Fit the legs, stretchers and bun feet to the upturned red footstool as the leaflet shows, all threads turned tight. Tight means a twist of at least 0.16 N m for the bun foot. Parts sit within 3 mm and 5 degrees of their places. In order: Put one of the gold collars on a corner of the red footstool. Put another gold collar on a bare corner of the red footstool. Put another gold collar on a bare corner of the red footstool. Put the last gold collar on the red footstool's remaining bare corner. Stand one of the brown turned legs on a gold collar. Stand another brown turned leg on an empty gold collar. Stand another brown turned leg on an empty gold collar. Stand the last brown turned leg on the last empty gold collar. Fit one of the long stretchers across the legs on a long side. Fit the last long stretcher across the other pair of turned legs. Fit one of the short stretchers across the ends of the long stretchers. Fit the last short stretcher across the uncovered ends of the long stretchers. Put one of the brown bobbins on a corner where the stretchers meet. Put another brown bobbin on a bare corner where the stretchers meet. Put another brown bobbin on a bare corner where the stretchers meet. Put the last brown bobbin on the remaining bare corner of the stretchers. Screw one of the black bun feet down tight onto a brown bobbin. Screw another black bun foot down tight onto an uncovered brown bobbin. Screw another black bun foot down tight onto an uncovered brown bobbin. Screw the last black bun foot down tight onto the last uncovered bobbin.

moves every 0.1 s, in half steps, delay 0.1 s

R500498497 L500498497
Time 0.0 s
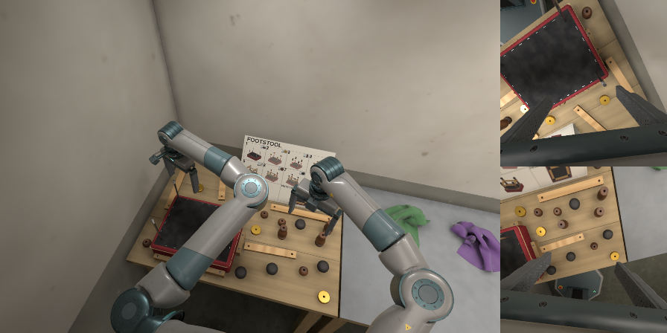C550 R556712368500600500580500439128e596658294 L440730421500600500420500560128e505674369

L500496503498500501500
L500496513497498502500
L502520532494496505500
L504558550489494509460
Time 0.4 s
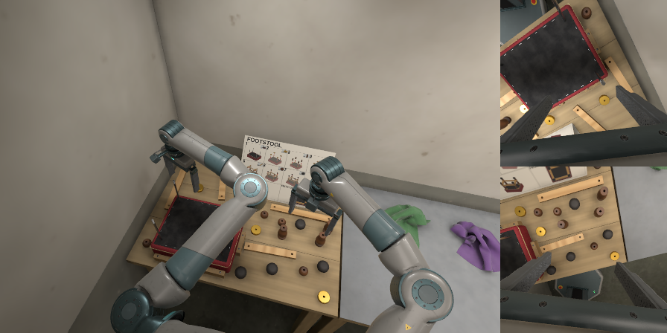C550 R556712368500600500580500439128e596658294 L440730423499600499420500560128e505674370

L507592563487494510460
L506608569486494511465
L506614569487494510500
L506614569487492510500
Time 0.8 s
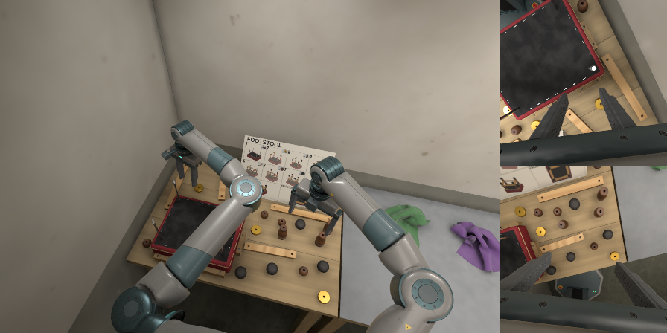C550 R556712368500600500580500439128e596658294 L441745434493599490418500557064e501685376

L507616566486492508500
L508614568486492508500
L508614568486494508500
L507612566487494510500
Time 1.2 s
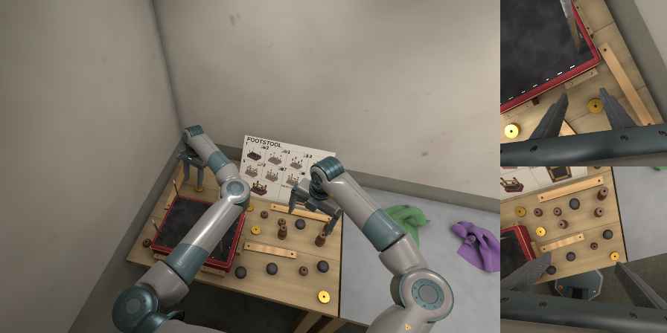C550 R556712368500600500580500439128e596658294 L442765446488597480415500553064e493699383

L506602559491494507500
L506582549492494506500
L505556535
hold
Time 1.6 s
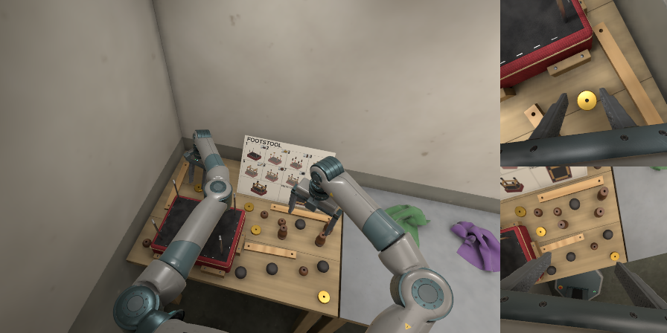C550 R556712368500600500580500439128e596658294 L443782456483594472414500550064e477710391

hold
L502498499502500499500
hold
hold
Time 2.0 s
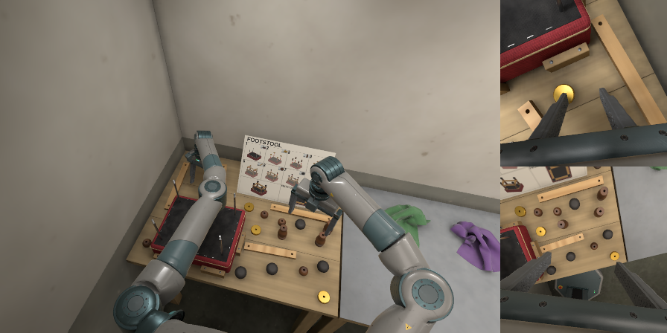C550 R556712368500600500580500439128e596658294 L443785458483595472413500550064e472712393

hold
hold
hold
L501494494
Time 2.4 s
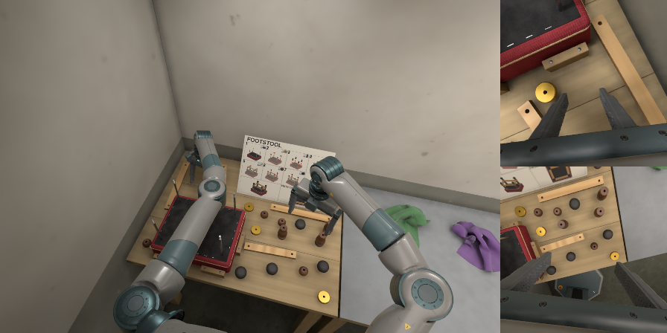C550 R556712368500600500580500440128e596658294 L443785458484595472413500550064e471712393

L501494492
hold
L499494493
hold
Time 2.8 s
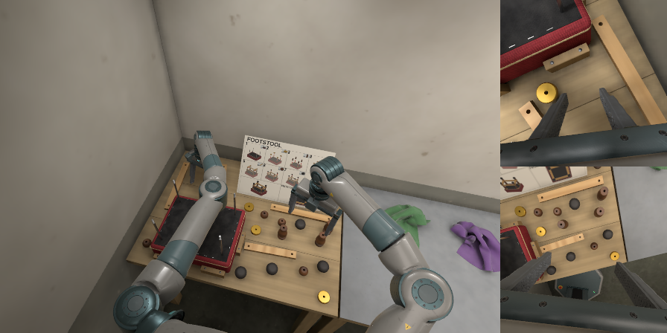C550 R556712368500600500580500439128e596658294 L443785457484595472413500550064e472712393

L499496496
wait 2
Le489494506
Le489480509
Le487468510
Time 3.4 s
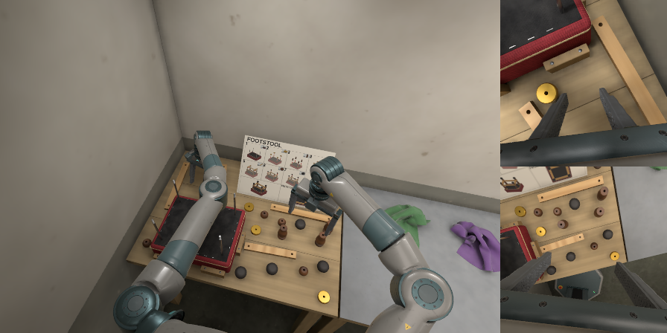C550 R556712368500600500580500439128e596658294 L443785457484595472413500550064e472712393

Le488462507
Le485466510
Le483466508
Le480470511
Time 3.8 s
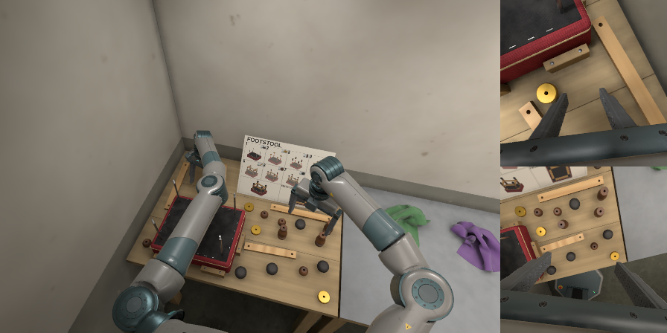C550 R556712368500600500580500440128e596657294 L443785457484595472413500550064e472705394

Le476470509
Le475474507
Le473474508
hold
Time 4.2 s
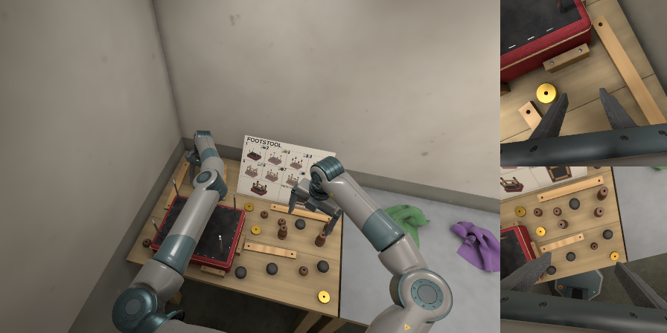C550 R556712368500600500580500439128e596658294 L443785457484595472413500550064e470700394

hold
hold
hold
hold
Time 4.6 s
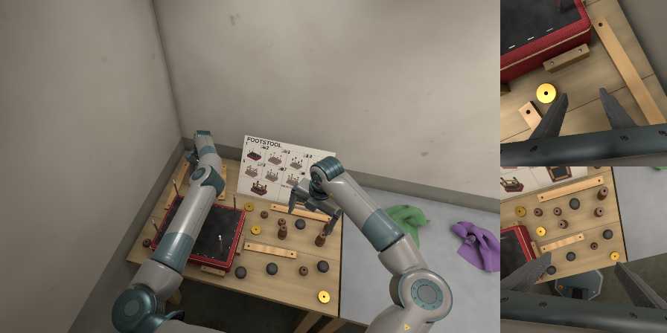C550 R556712368500600500580500440128e596658294 L443785457484595472413500550064e468696395

L502480493
L507466489500504500500
L526470472500516500500
L548490451500528500500
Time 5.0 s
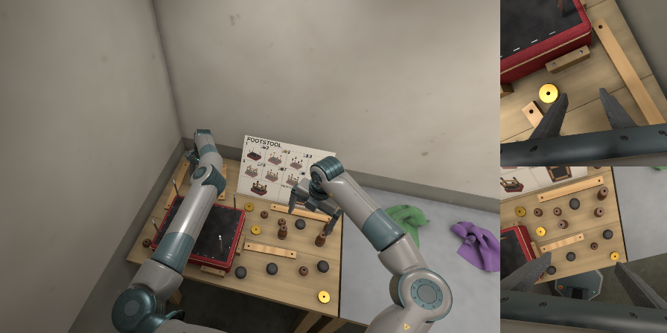C550 R556712368500600500580500439128e596658294 L444782457483595472414500551064e469694395

L564508436500536500500
L568518431500538500500
L556518442500534500500
L541514455498526501500
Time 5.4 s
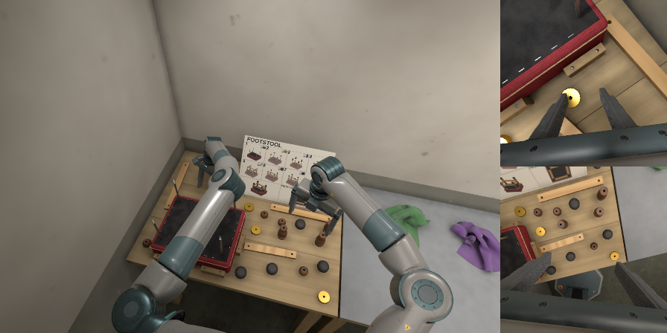C550 R556712368500600500580500439128e596658294 L454783447479595476426500567064e486688387

R498498497 L523508474498516501500
L512502486
hold
hold
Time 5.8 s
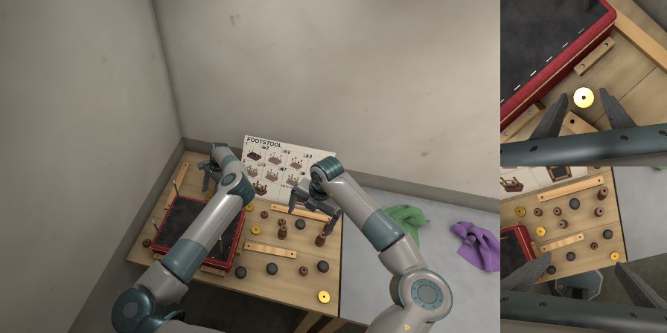C550 R556712368500600500580500440128e596658294 L458785443476595478433500574064e494687382

hold
L499510496
L500522497
L500534497
L500534497
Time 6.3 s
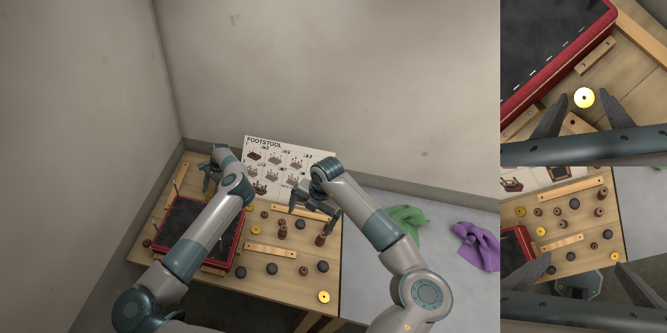C550 R556712368500600500580500439128e596658294 L458787443476594478433500574064e494688382

L500522497503500500500
hold
L500500497
L500498497500500500460e491502507
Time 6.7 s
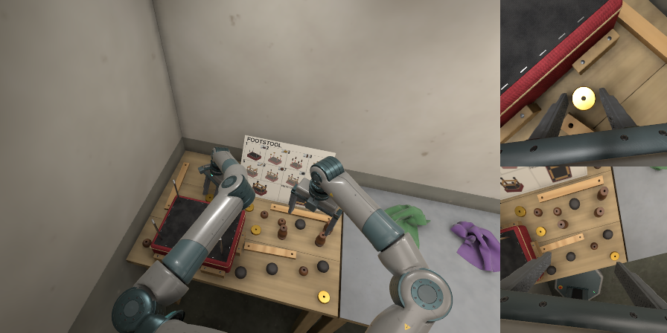C550 R556712368500600500580500439128e596658294 L458791443476595478433500574064e494691382

L500498497500500500460e492502506
L499498498500500500460
L500498497500500500490
L500498497500500500490
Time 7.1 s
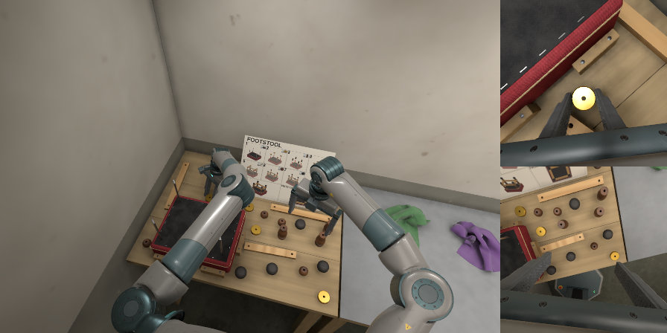C550 R556712368500600500580500439128e596658294 L458791443476595478433500574045e494690382

L500498497500500500490
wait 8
L500476497
L498450497
L489412493500498500500
L480384488500496500500
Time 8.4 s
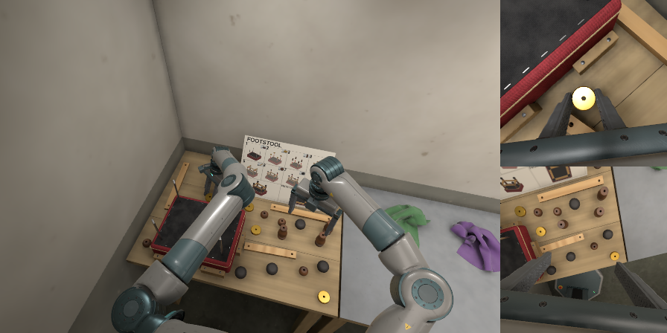C550 R556712368500600500580500439128e596658294 L458789443476595478433500574045e494688382

L467370481500492500500e493418488
L457368475500490500500e487414487
L448372470500488500500e481418489
L441376468498488501500e480426488
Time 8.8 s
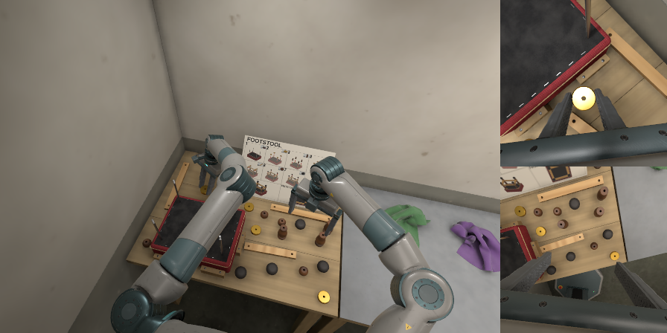C550 R556712368500600500580500439128e596657294 L454769440477595478430500572045e494674379

L440378466498486501500e476430489
L440378466498486501500e473432488
L440378466500486500500e470432488
L440382466500488500500e469436486
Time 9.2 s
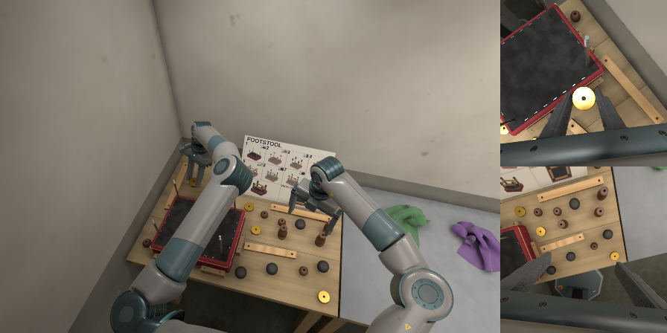C550 R556712368500600500580500439128e596658294 L443748436479595476425500566045e490660376

L448398470498490501500e471448490
L459420477498492501500
L476452486498494501500
hold
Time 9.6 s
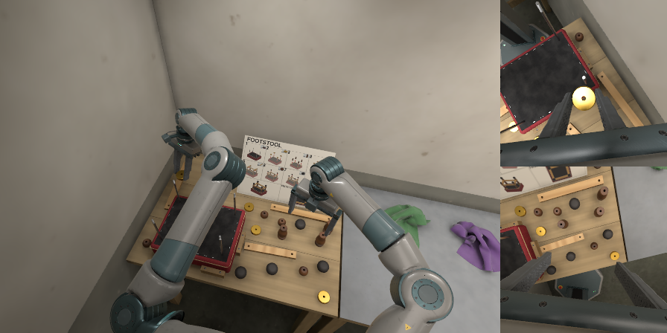C550 R556712368500600500580500439128e596658294 L434730431480595475421500561045e485649373

hold
hold
hold
L485496478
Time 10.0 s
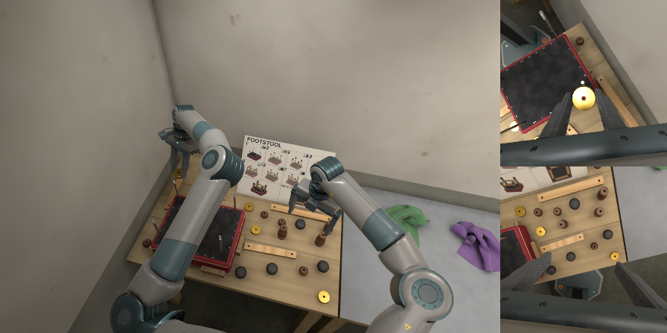C550 R556712368500600500580500439128e596658294 L433728430481594474420500560045e484648373

L473494463
L469494458
L477496465
L488500479
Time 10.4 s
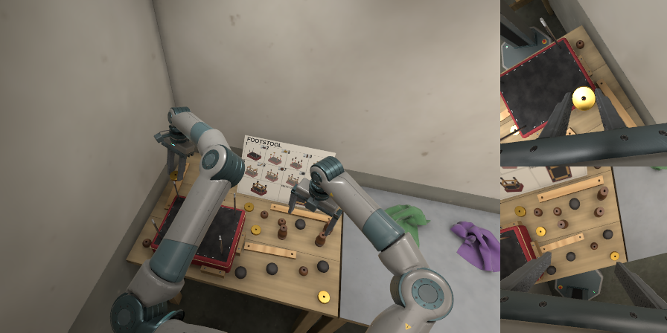C550 R556712368500600500580500440128e596658294 L429727426481595474420500560045e485646372

L494504489
L499506496
L500508497
L500510497
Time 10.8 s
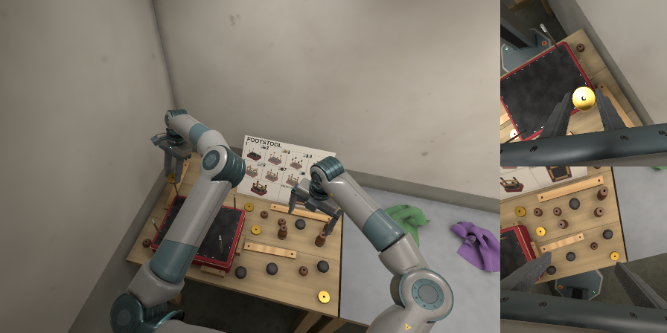C550 R556712368500600500580500439128e596658294 L428728424481595474420500560045e485646371

L500512497
hold
L500504497
hold
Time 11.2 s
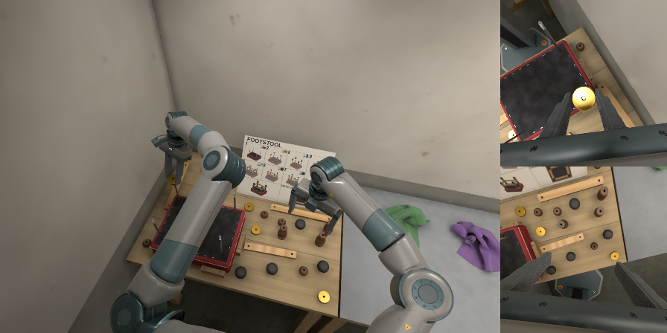C550 R556712368500600500580500440128e596658294 L428731424481595474420500560045e486647372

hold
hold
L499520496e499510506
L500546497e502522512
L500580497e506540521
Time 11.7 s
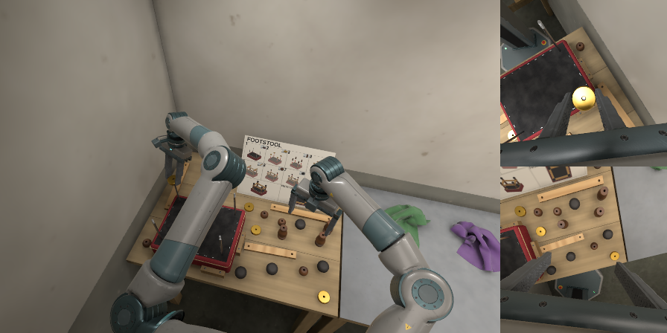C550 R556712368500600500580500439128e596658294 L428732424481595474420500560045e486647372

L502602499e508554527
L500616497e508564529
L500620497e506568531
L500614497e505568529
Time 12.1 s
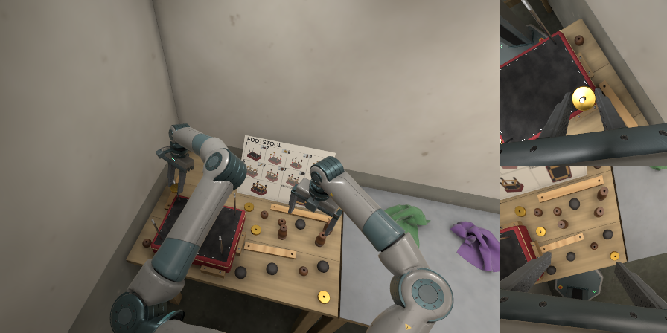C550 R556712368500600500580500439128e596658294 L428748424481594473420500560045e486655376

L499604496e503564526
L500580497e501552520
L500554497502500499515e501538514
L500528497e501520507
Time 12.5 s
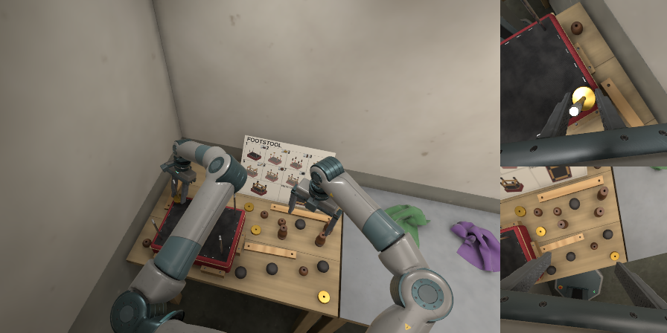C550 R556712368500600500580500439128e596658294 L428767424480594473420500560045e487665380

Le501512504
hold
hold
hold
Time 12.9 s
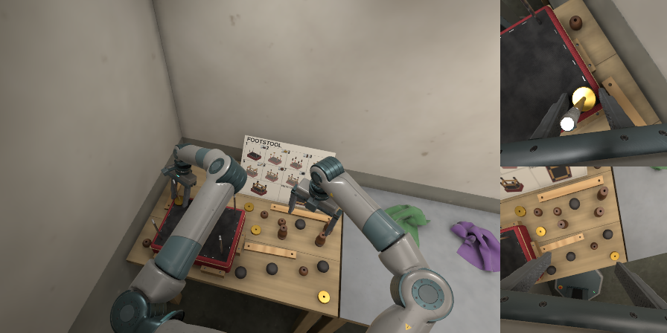C550 R556712368500600500580500439128e596658294 L428771424481595474420500560060e487667381

R500496497 L500494497
R500488497e498494504 L500486497e501494502
R499474496e498480504 L500472497e501480502
R499460496e500466503 L500458497e501466502
R499446496e498454504 L500446497e501456502
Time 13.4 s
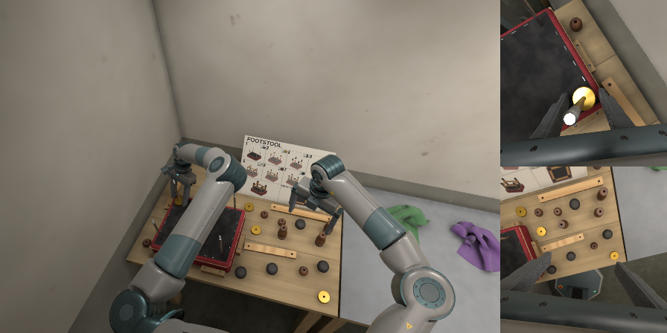C550 R556710368500600500580500439128e596656294 L428768424481595474420500560060e487666381

R500436497e497446502 L500436497e502448499
R500432497e495444504 L500432497e502444499
R500434497e495446504 L500432497e502446499
R500442497e498450504 L500442497e501450502
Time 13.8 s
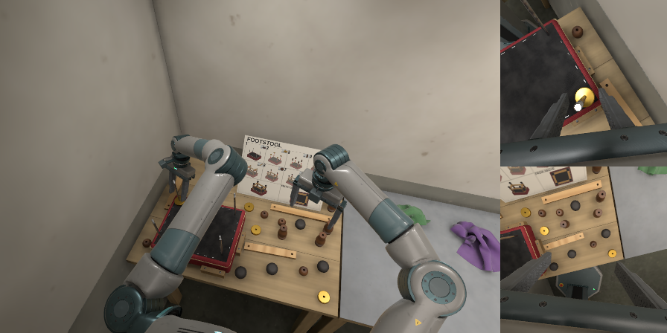C550 R556699368500600500580500439128e596647294 L428757424481595474420500560060e487656381

R500442497e498450504 L500442497e501452502
R500444497e500450503 L500444497e501452502
R501444494e500448503 L500442497e501450502
R501444494e500448503 L500444497e501450502
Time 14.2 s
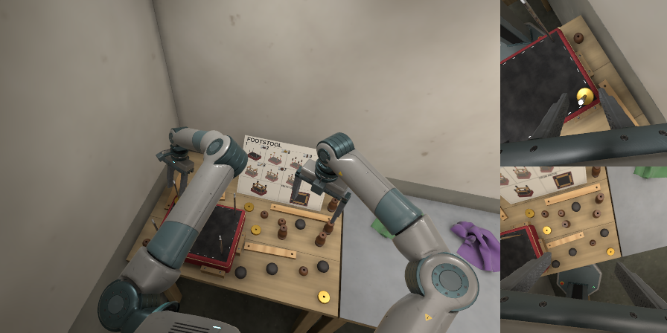C550 R556689368500600500580500440128e596637294 L428748424481595474420500560060e487647381

R501442494e500448503 L500442497e501450502
R500442497e498448504 L500440497e501450502
R500442497e498448504 L500440497e501450502
R500442497e498448504 L500442497e501450502
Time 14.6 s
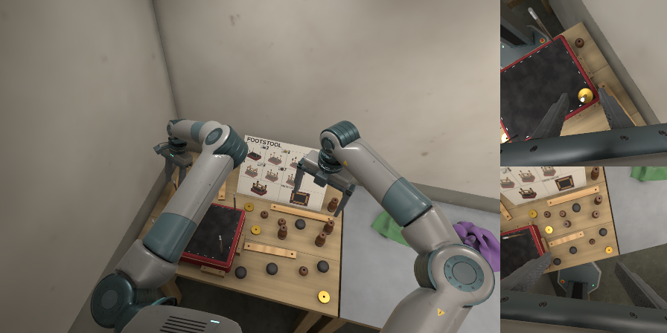C550 R556680368500600500580500439128e596627294 L428738424481595474420500560060e487637381

R499444496e498448504 L502442496e501450502
R499446496e498450504 L502446496e501452502
R499454496e501456504 L500452497e500456503
R502464496e501466504 L500464497e499466506
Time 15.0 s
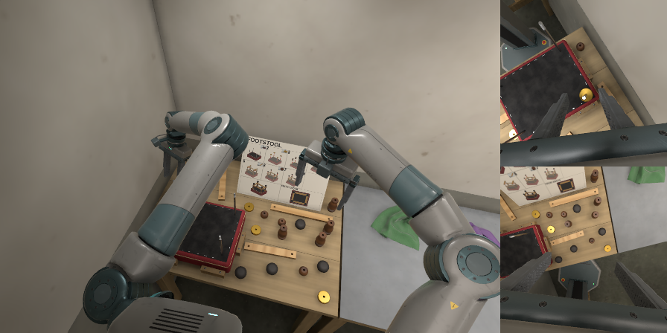C550 R556670368500600500580500439128e596618294 L428729424481595474420500560060e487627381

L499478496e500480503
hold
R500496497
hold
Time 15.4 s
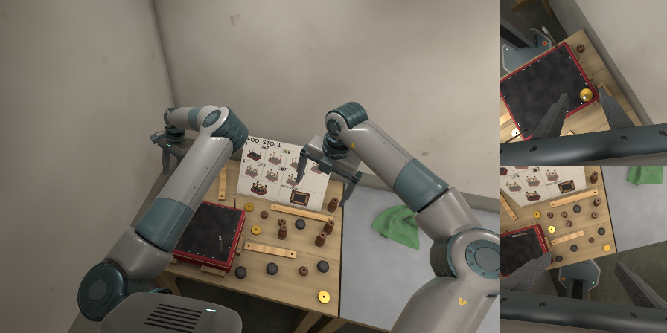C550 R556667368500600500580500440128e596613294 L428726424481595474420500560060e487622381

hold
L500496497
hold
L500496497
L498490501500506503500
L493476511497514505500
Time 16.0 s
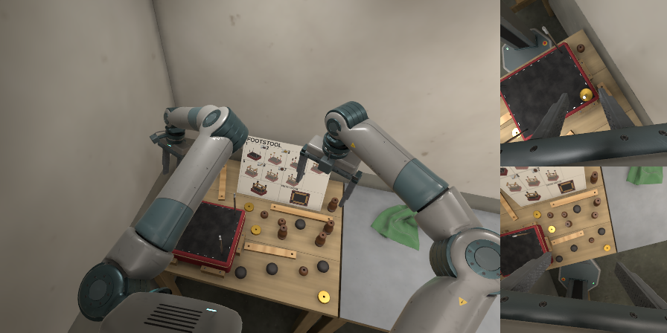C550 R556667368500600500580500439128e596613294 L428726424481595474420500560060e487622381

L490456523493526508500
L485432535490538510500
L481406546486550514500e512508496
L477380554481560521500
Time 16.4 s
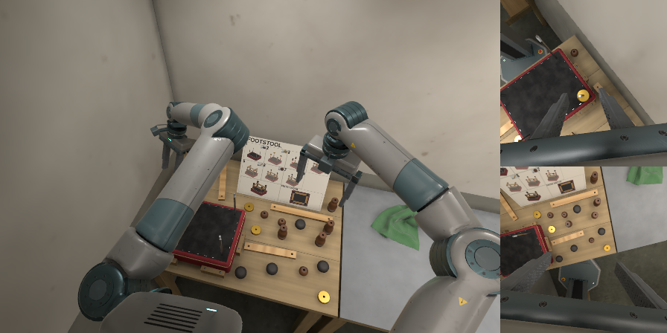C550 R556667368500600500580500439128e596613294 L426720428474593474428500570060e487622381

L476356557473566527500
L482330561468570533500
L489304560462570543500e519510492
L501282556460566550500e522514493
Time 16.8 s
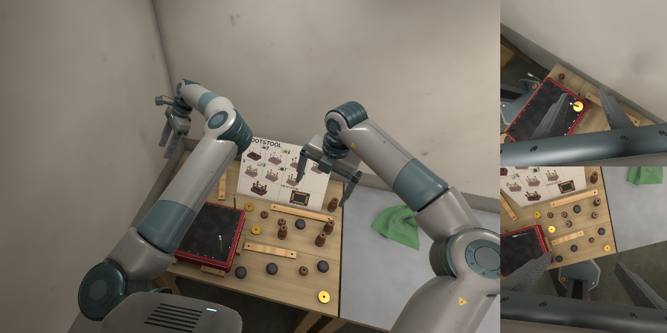C550 R556667368500600500580500439128e596613294 L422697438452584475459503591060e490621379

L517266548457560555500
L536258535456552558500
L554258523459544561500
L570266508462534561500
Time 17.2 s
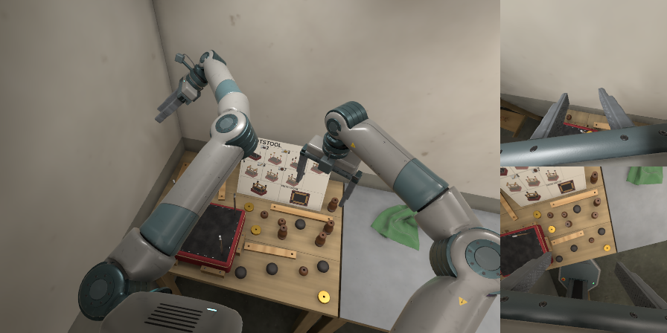C550 R556667368500600500580500439128e596613294 L424659448422560481491520598060e494622376

L585284494466524560500
L590308482471516556500
L588336473477510549500
L580368469483504539500
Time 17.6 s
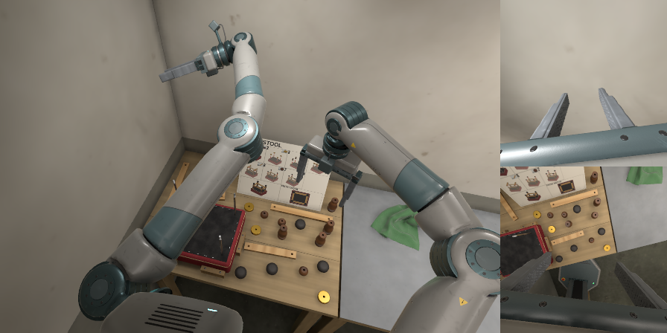C550 R556667368500600500580500439128e596613294 L437622449404527487498538592060e498622373

L566400471486502531500
L547434475492500522500
L526464484
L510484490
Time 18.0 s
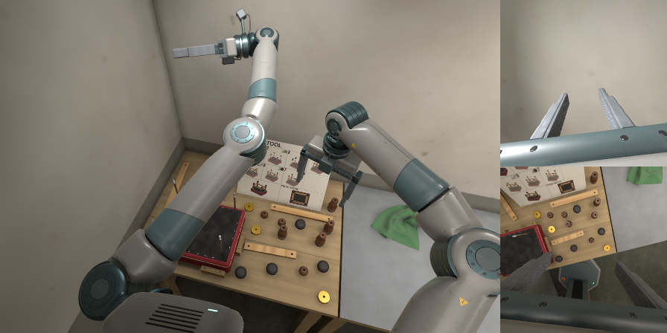C550 R556667368500600500580500439128e596613294 L450603445401506488492545589060e500622372

L501494494500500503500
hold
hold
hold
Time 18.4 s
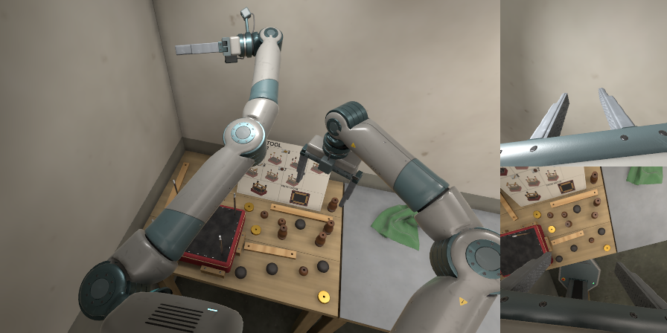C550 R556667368500600500580500439128e596613294 L451601444401504488491545589060e500623372

hold
L497498492
L495498491
hold
hold
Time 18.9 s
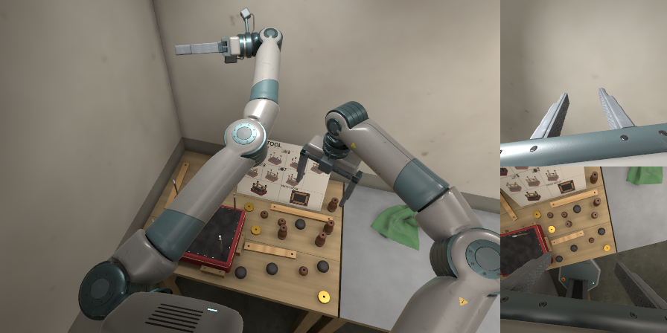C550 R556667368500600500580500439128e596613294 L451601444401503488491545589060e501623371

hold
hold
B502497500
B508489501
B516479503
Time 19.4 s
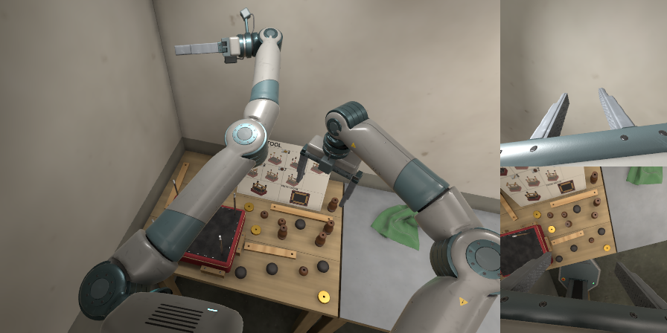C550 R556667368500600500580500439128e597613294 L451601444401504488491545589060e502623371

B523469504
B529461504
B534454504
B537451505
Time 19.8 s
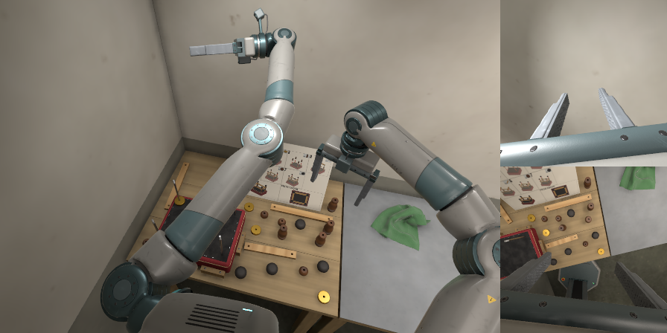C550 R570667369500600500580500440128e612613295 L464601443401504487490545589060e516623371

L495498494 B538450505
B537451505
B534455505
B529461504
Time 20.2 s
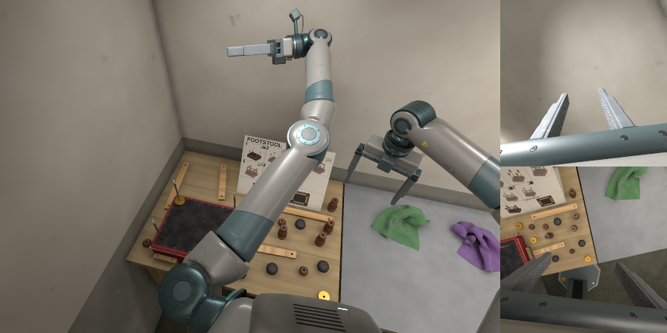C550 R597667370500600500581500441128e638613297 L490601443401503485489545588060e541623372

B523468503
B517477503
B509488501
hold
